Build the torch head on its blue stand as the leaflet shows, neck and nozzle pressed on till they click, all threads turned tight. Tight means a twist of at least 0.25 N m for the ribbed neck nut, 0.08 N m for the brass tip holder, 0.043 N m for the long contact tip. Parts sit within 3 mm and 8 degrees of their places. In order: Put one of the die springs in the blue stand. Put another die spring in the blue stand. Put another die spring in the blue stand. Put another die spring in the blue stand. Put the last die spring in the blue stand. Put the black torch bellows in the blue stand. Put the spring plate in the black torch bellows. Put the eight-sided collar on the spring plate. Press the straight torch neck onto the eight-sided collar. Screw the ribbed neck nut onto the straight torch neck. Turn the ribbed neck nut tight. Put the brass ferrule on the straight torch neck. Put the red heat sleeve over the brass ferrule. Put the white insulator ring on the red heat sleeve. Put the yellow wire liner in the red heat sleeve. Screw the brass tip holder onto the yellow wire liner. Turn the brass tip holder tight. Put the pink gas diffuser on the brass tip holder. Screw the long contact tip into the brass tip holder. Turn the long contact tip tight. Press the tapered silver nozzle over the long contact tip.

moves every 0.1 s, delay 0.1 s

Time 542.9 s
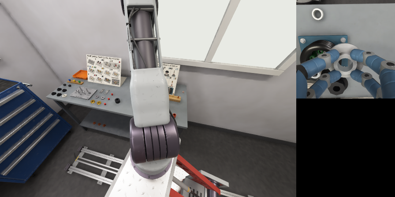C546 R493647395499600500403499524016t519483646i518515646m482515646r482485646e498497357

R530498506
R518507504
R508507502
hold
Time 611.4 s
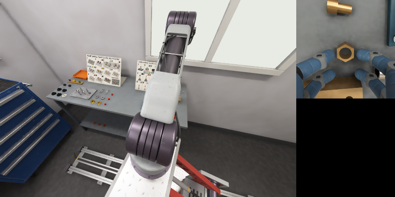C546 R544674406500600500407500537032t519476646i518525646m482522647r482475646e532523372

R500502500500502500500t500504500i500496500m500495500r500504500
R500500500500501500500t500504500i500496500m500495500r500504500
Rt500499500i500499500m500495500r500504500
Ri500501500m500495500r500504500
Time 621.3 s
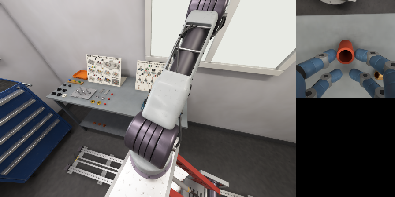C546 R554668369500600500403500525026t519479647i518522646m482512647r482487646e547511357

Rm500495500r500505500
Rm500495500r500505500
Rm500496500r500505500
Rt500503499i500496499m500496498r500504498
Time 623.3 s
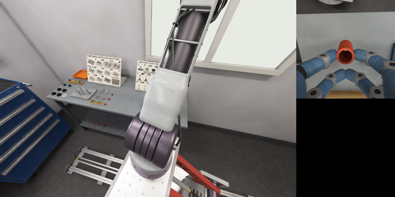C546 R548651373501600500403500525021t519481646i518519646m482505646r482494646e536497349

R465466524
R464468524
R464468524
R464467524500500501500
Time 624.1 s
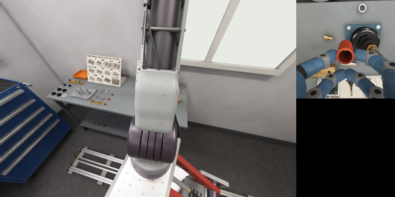C546 R517621394501600500403501525021t519481646i518519646m482505646r482494646e509482337

R472479519
R480491514
R487502508
R494506504
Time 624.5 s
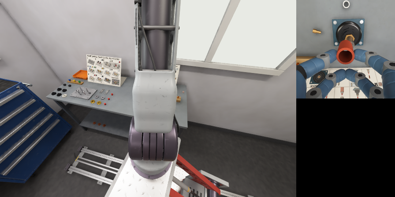C546 R507614401501600500403501525021t519481646i518519646m482505646r482494646e505481336

hold
hold
R500500500
hold
R500502501
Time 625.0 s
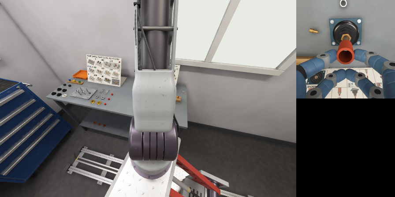C546 R506616402500600500403500525021t519481646i518519646m482505646r482494646e504482338

R501504502
R501505502
R500505501
R500506500
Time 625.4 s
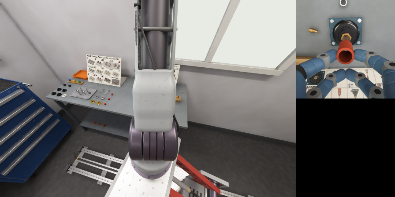C546 R506617402500600500403500525021t519481646i518519646m482505646r482494646e504483339

R500506500
R500506500
R500505500
R500505500
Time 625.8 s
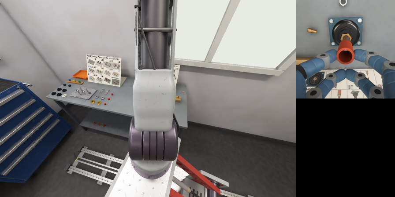C546 R506620402500600500403500525021t519481646i518519646m482505646r482494646e504484341

R500505500
R500500500
hold
R500497500
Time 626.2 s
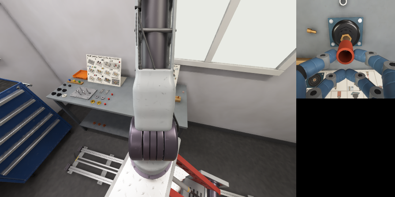C546 R506621402500600500403500525021t519481646i518519645m482505646r482494646e504485342

hold
hold
hold
hold
R500498499
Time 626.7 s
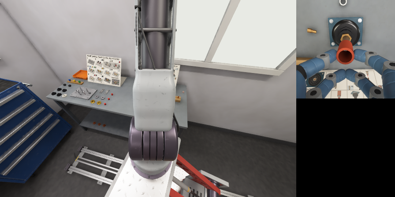C546 R506620402500600500403500525021t519481646i518519645m482505646r482494646e504484341

R500496499
hold
R500501500
R500504500
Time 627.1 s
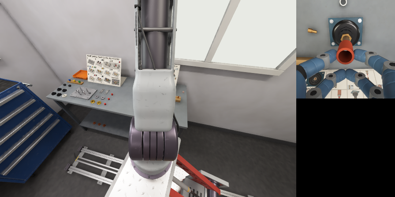C546 R506619402500600500403500525021t519481646i518519645m482505646r482494646e504484340

R500505500
R500504500
R500503500
R500502500
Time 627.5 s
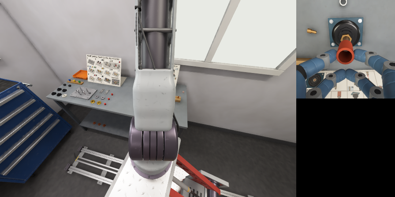C546 R506621402500600500403500525021t519481646i518519645m482505646r482494646e504485342

hold
hold
R500510500
R500521500
R500527500
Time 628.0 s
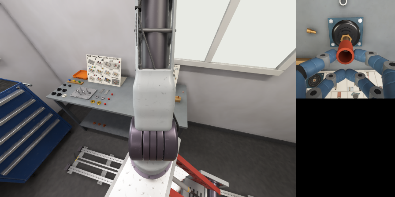C546 R506623402500600500403500525021t519481646i518519645m482505646r482494646e504485343

R500524500
R500520500
R500514500
R500507500
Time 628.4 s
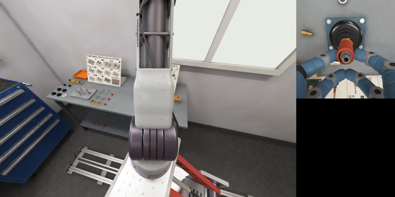C546 R506633402500600500403500525021t519481646i518519646m482505646r482494646e504491350

hold
hold
Rt500507498i500491498m500488495r500512495
R500500500500501500500t500502499i500497499m500496498r500504498
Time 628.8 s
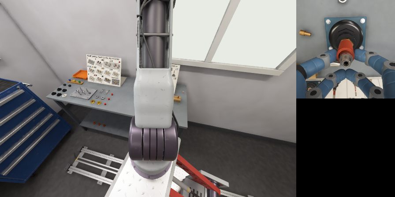C546 R506635402500600500403500525021t519481646i518519646m482505646r482494646e504492351

Rt500499500i500500499m500501500r500499500
R500501500500501500500i500500499
R500501500500501500500t500499500i500501500
R500500500500502500500m500501500r500499500
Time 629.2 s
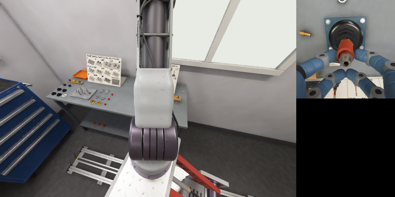C546 R506635402500600500403500526025t519480646i518521645m482507647r482492647e504492351

R500498500t500497500i500503500m500503500r500497500
R500496500t500494500i500507500m500508500r500492500
R500487499500499500500t500490500i500510501m500515500r500485500
R499478497500497500500t500489500i500512501m500520500r500480500
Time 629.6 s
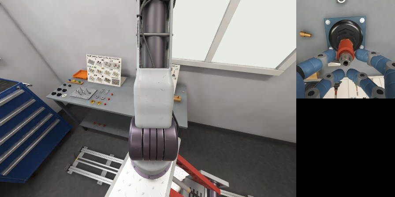C546 R506634402500600500404500528031t519476646i518524646m482510647r482489647e504491350

R497471487t500491500i500510501m500518500r500483500
R495472474i500506500
R493487462t500499500i500502500
R492508457t500501500i500499500
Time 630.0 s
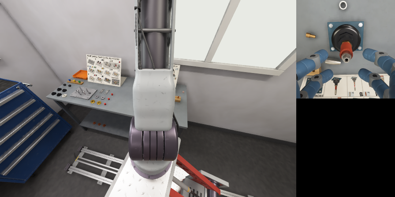C546 R504622395500600501403500525055t519465646i518536647m482531647r482469647e503482338

R492527460t500502500i500498500
R494537466t500502500i500497500
R495545475t500502500i500497500
R497549482
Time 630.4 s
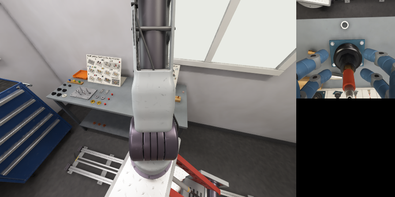C546 R501634379500600500403500525051t519467646i518534647m482532647r482468647e501485343

R498551488
R499551491
R499547495
R499542497
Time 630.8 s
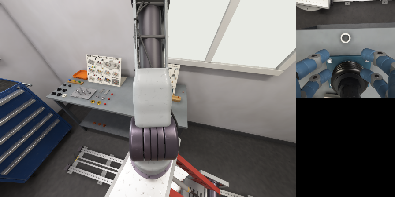C546 R500653374500600500403500525049t519467646i518533647m482532647r482468647e501497356

R500533499
R500525499
R500513500
R500505500
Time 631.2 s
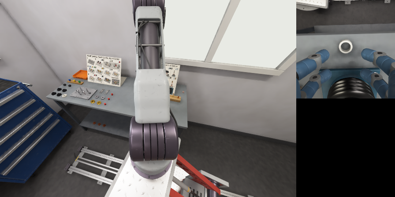C546 R500668373500600500403500525049t519467646i518533647m482532647r482468647e500510368

hold
hold
R500502500500499500500t500501500i500498500m500498500r500502500
R500506500t500505500i500495500m500495500r500505500
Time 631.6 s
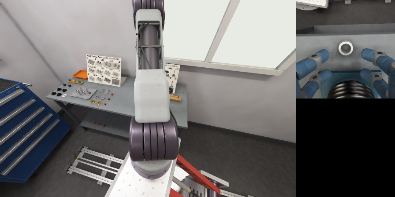C546 R500669373500600500403500525049t519467646i518533647m482532647r482468647e500511369

R499509500i500495500m500495500
R499511500500499500500t500505500i500495500m500495500r500505500
R500511501t500505500i500494500m500495500r500505500
R500511500t500505500i500494500m500495500r500505500
